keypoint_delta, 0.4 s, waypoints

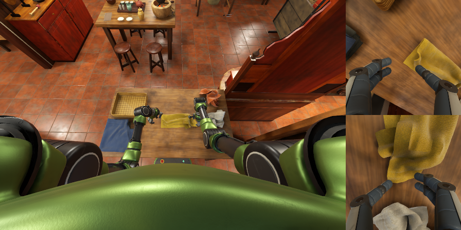R 208 969 372, 0 100 2, -16 -2 99, 46, tips 0 -32 145, 12 31 147, -12 31 147. L -138 881 355, 1 100 0, 82 -1 58, 50, tips 0 34 145, 12 -33 146, -12 -33 146. Base. Head 0 66. Camera 1813, 0 91 41, 100 0 0

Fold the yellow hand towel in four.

R508516499499501496500500505t500500500i500500500m500500500 L500500500497500497504500502t500500500i500499500m500500500 B500500500 E501500
